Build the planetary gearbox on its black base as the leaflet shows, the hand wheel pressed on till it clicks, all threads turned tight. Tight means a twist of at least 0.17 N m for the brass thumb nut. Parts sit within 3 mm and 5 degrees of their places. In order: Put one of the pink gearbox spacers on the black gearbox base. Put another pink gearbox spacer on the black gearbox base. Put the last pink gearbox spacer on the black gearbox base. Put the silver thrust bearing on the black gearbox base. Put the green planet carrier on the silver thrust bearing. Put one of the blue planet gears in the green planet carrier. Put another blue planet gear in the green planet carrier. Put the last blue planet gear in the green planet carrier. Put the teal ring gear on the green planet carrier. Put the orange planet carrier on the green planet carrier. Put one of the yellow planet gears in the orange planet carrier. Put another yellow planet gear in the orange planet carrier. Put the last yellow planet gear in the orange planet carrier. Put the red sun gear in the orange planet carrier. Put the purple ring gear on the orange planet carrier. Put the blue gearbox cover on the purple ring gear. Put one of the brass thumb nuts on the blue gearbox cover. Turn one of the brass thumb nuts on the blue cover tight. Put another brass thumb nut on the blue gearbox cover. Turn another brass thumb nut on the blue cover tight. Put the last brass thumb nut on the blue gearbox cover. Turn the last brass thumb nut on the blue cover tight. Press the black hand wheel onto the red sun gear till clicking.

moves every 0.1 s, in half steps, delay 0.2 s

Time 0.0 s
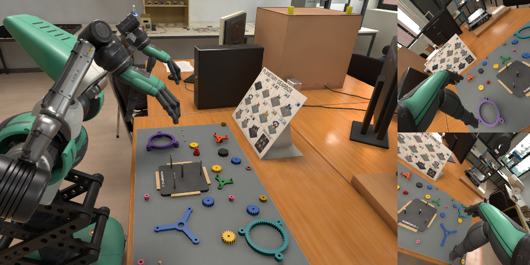C529 R471577406500600500600501509096t515488623i521606624m504606625r487607622l472604602e422579340 L467585497500600501400500491096t515512623i521394624m504394625r487393622l472396602e414571567

hold
R497492499 L498492501e510504498
R494476500e518496506 L496476500499500498500e522504495
R492458501501500497500e526486511 L493458499e525494492
R496446500e524476511 L494444500501500497500e522482486
R495440498e520466516 L496440502e519476483
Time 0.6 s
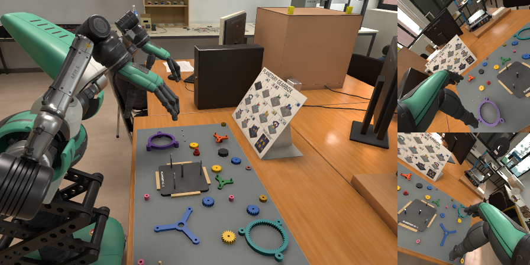C529 R471573406500600500600500509096t515488623i521606624m504606625r487607622l472604602e424578341 L467581497501600500400501491096t515512623i521394624m504394625r487393622l472396602e416572567

R499448498e514468513 L498450501e513478486
R503462501e507470510 L503462501e508478488
R505468502e506474508 L504466500e506480489
R503468501e507476510 L504468500499500503500e509482490
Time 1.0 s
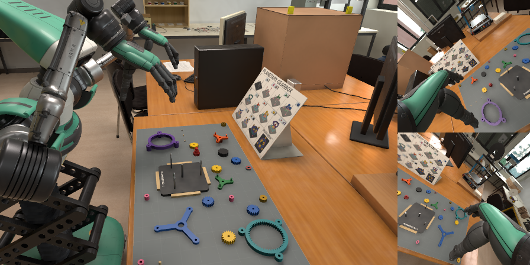C529 R470562405501600500600499509096t515488623i521606624m504606625r487607622l472604602e428572344 L466570497502600501400502491096t515512623i521394624m504394625r487393622l472396602e420567564

R504470500e509480511 L502470499e509490485
R504482500499500503500e503484507 L504482500e510500487
R504496500e496490502 L504496500e509506490
R503502501 L503504501e503506497
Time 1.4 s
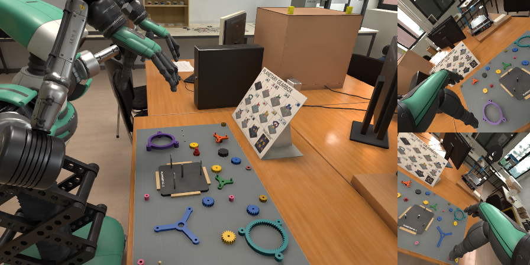C529 R471555406500600500600500509096t515488623i521606624m504606625r487607622l472604602e429567346 L467563497500600500400500491096t515512623i521394624m504394625r487393622l472396602e422564561

L501506502501500502500
hold
L500494500
B501498501
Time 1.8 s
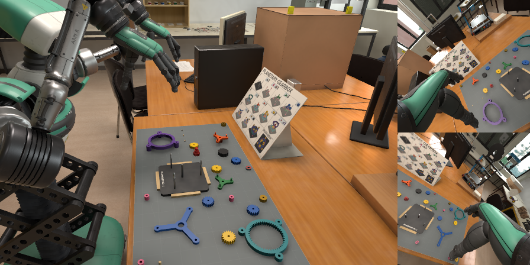C529 R471556406499600500600501509096t515488623i521606624m504606625r487607622l472604602e429566346 L467564497499600501400500491096t515512623i521394624m504394625r487393622l472396602e423565561

L497496499 B503488504
B506473510
B510458516
B512450519
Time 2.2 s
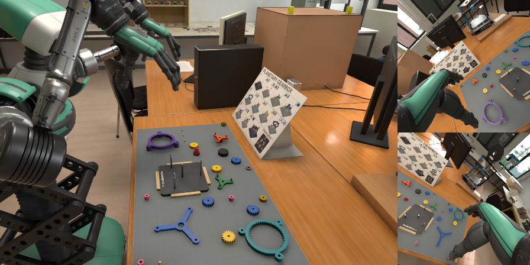C529 R472555405500600499600500510096t515488623i521606624m504606625r487607622l472604602e430566345 L468563496500600500400500490096t515512623i521394624m504394625r487393622l472396602e423565559

B513449519
B511456517
B508469512
B504486506
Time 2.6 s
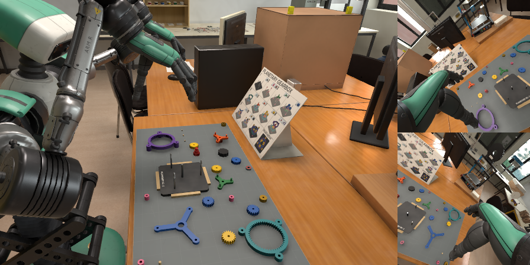C529 R483556389499600500599501515096t515488623i521606624m504606625r487607622l472604602e442566330 L473563480499600501401500485096t515512623i521394624m504394625r487393622l472396602e424565544

hold
hold
hold
hold
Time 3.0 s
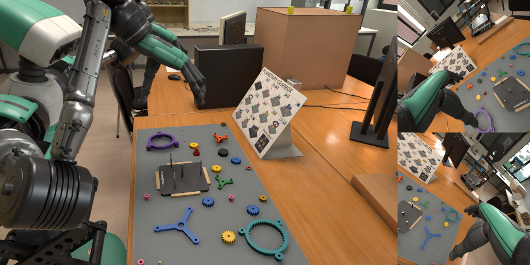C529 R486556387499600500599501517096t515488623i521606624m504606625r487607622l472604602e448566324 L475563477500600501401500483096t515512623i521394624m504394625r487393622l472396602e425565537

hold
hold
hold
hold
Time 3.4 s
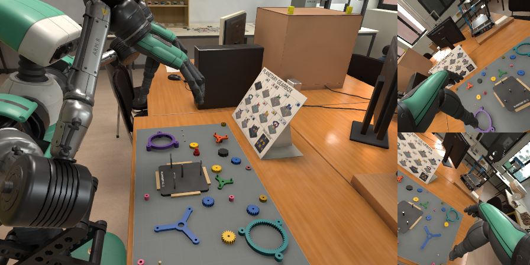C529 R486556387499600500599501516096t515488623i521606624m504606625r487607622l472604602e448566324 L475563477500600501401500483096t515512623i521394624m504394625r487393622l472396602e425565537

hold
hold
hold
Ri501500500r500494501l500499500
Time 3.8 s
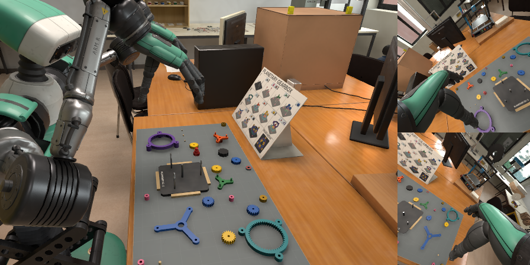C529 R485556387499600500599501516096t515488623i521606624m504606625r487607622l472604602e448566324 L475563478500600501401500483096t515512623i521394624m504394625r487393622l472396602e425565537

Ri502500500m501500500r500467498l502482507
Rm502500500r502439474l505451500
Ri502500500m502500500r502446453l507438474
Rr504472453l505458454
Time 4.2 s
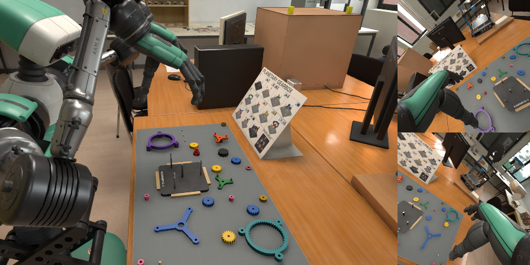C529 R485556387499600500599501516096t515488623i523605624m505606625r487583622l473592607e448566324 L475563478500600501401500483096t515512623i521394624m504394625r487393622l472396602e425565537

Rr502494474l503485462
Rr500499492l500501482
Rr500500494l501501494
Rl501501497
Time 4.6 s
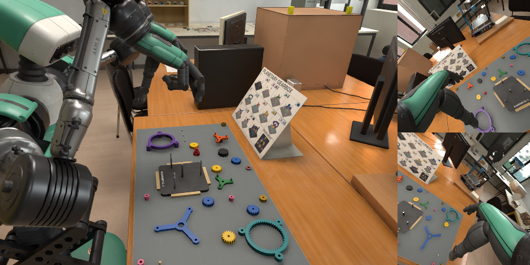C529 R485556387499600500599501516096t515488623i524605624m506606625r490540571l478538564e448566324 L475563477500600501401500483096t515512623i521394624m504394625r487393622l472396602e425565537

Rr500500498 Li498500500m500512501r500507501l500501501
Rr500500499l500500499 Li496500500m500543488r500533498l502518507
Li495500500m501558464r502561474l505549500
Lm502542455r502554453l507562474
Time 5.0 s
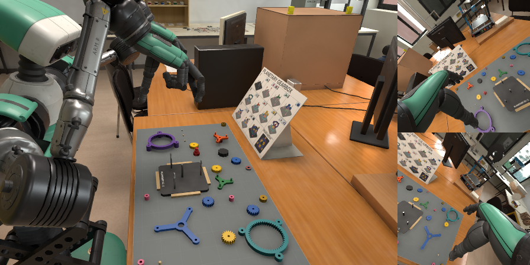C529 R485556387499600500599501516096t515488623i524605624m506606625r490540567l479539560e448566324 L475563477500600501401500483096t515512623i520394624m504402626r488398622l472397603e425565537

Li498500500m502518467r504528453l505542452
Lm501504486l503514462
Lm500502493l500500484
Ll500499496
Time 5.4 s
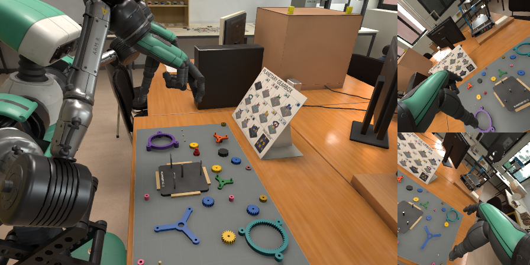C529 R485556387499600500599501516096t515488623i524605624m506606625r490540566l479539560e448566324 L475563477500600501401500483072t515512623i516395624m506455580r490460574l479463570e425565537

R497506499500498500500t500505501i500492501m500495500 Lt500495501i500505501m500500497r500500496l501499496
R495520493500496500500t500510501i500486501m500489500e480508478 L500498500t500490502i500510502e496494502
R490542487500490500500t500511501i500486500m500488500e462520462 Lt500488501i500512501e492490506
R484564478500484500500t500513500i500489500m500488500 Lt500489499i500513495
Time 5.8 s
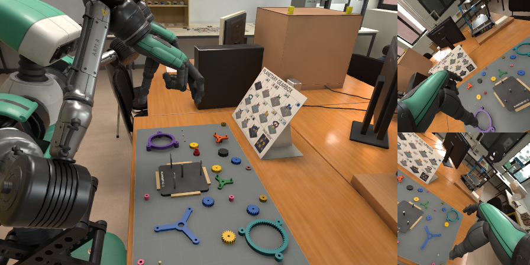C529 R485557387499600500598501518095t515491624i524600625m506603625r490540566l479539560e448566324 L475563478500600501401500483067t515509624i515398625m506456575r490460568l479461560e425565537

R479584472500480500500t500512500i500488500m500488500 Lt500490494i500511491
R478594468502480499500t500512500i500487500m500488500 Lt499489488i500511484
R476598469502478499500t500513500i500489500m500488500 Lt501489484i501511487
R476598469500476500500t500511500i500495500m500489500 Lt501490487i501510492
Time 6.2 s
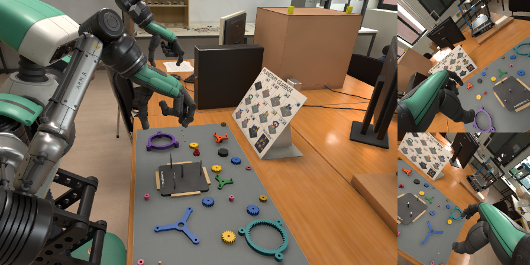C529 R482571382500600499596501529063t515507624i524583625m506587625r490540566l479539560e436572314 L475563477500600501401500483043t515494621i515416618m506456575r490460566l479461559e424563538

R476598469500476500500t500503500i500497500m500495500 L498498501t501491494i500501499
R478600468500478500500t500502500m500496500e374482479 Lt500491497i501506498m500500499r500500499l500500499
R478600468500478500500t500502500i500498500 Lt500499500i500502500m500501500r500499500l500500501
R478600468502478499500t501515498i499492499m500492498r500501498l500500498 Lt500498500i500504500m500501500l500500501
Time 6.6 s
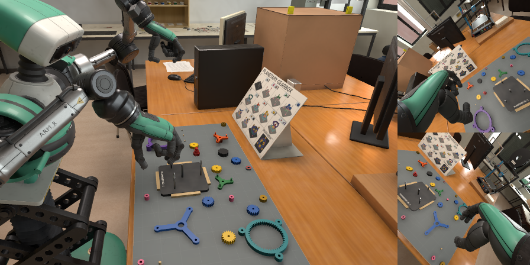C529 R477593376500600499590501545043t515517624i524574625m506576625r490540566l479539560e410573303 L475563477500600501401500483025t516480607i516425608m506456574r490460566l479461559e424563538

R478600468502478499500t500501500i500499500m500499500r500501500l501500500
R478600468500478500500t500498500i500502500m500502500r500500501l500500501 Lt501491497i502511496m500500498r500500498l500500499
R479600470500476500500l500500501 Lt500500499i500500499m500499500r500501500l500501500
R478600468500476500500e467496505 Lt500501500
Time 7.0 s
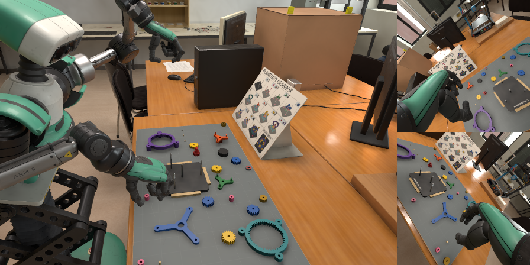C529 R472614369499600500581500559032t516523624i524571625m506571625r490541565l479539559e389569302 L475563478500600501401500483019t516477607i517430608m506457574r490459566l479461560e424563538

R478598468499478498500 Li499495502r500500501
R479592472499480498500
R482578477500482500500
R489554485500488500500
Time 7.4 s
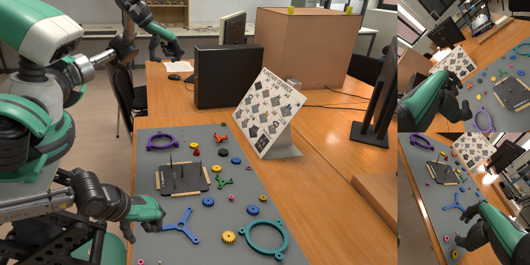C529 R467635363500600500570500571039t515520624i524573625m506574625r490540566l479539560e382568304 L475563477500600501401500483019t517476606i517430607m506456574r490460566l478461560e424563538

R495532493
hold
hold
hold
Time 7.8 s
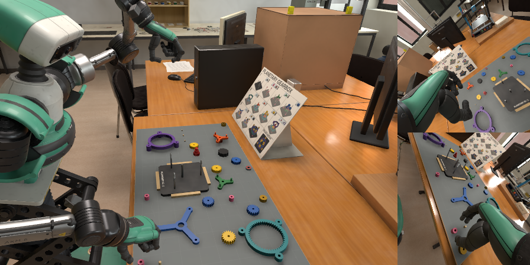C529 R465645360500600500565500576039t515520624i524573625m506574625r490540566l479539560e383568303 L475563477500600501401500483019t517477606i517430608m506456574r490460566l478462560e424563538

hold
R500514500498498501500t500502500i500498500m500498500
R500528500t500505500i500495500m500496500
R500534500501498502500m500496500
R502532499t500504500i500495500m500496500
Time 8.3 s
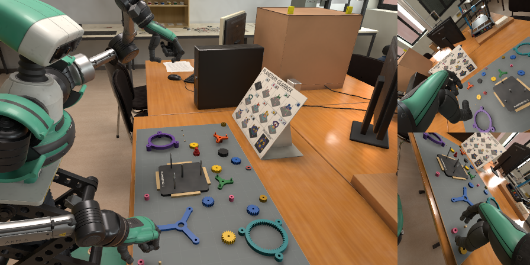C529 R465646360500600500565500576038t515520624i524573625m506574625r490540566l479539560e383568303 L475563478500600501401500483019t517477606i517430608m506456574r490460566l478462560e424563538

R500530500t500503500i500495500m500496500
R498526501t500503500i500495500m500496500
Rt499503500i500495500m500496500
R500504500t499504500i500495500m500496500
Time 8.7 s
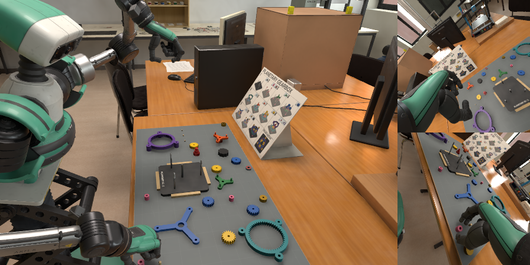C529 R465653360499600500564501577027t516525624i524567625m506568625r490540566l479539560e387569303 L475563477500600501401500483019t517477606i517430608m506456574r490460566l478462560e424563538

Rt500504500i500495500m500496500
Rt500504500i500495500m500496500
Rt500504500i500495500m500496500
Rt500504500i500495500m500496500
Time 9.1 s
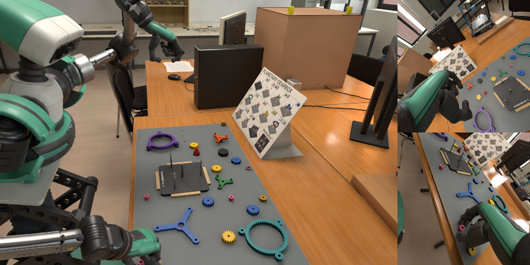C529 R465655360499600500564501577017t515530624i524560625m506563625r490540566l479539560e388569302 L475563478500600501401500483019t517477606i517430608m506456574r490460566l478462560e424563538

Rt500504500i500494500m500496500
R500496500t500499500i500497500m500495500
R500484500t500503499i499498499m500499499r500500499
R500470506t501509497i499497498m500498498r500500498l500500498e487500501
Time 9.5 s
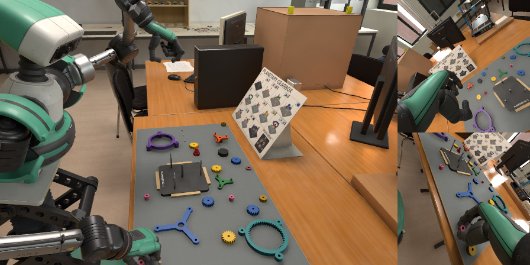C529 R465655360499600500564501577009t515533625i524555626m506559625r490540566l479539560e388569302 L475563478500600501401500483019t517477606i517430608m506456574r490460566l478462560e424563538

R506466530t502514496i499496498m500497498r500500497l501500497e504506498
R514468559r500500497e530514494
R521480585t501511497i498494498m500495498r500500497l501501497
R524490598t501510497r500500497
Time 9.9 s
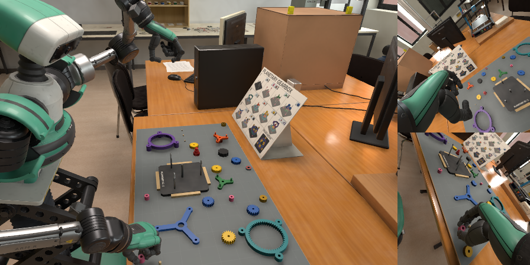C529 R466650363499600500564501577007t515534624i524554625m506558625r490540564l479539558e387569302 L474563477500600501401500483019t517477606i517430608m506456574r490460566l478462560e424563538

R524494603r500500497l500500498
R522490604r500500497l500500498
R521480602
R522468597502502499500r500501497l500501498
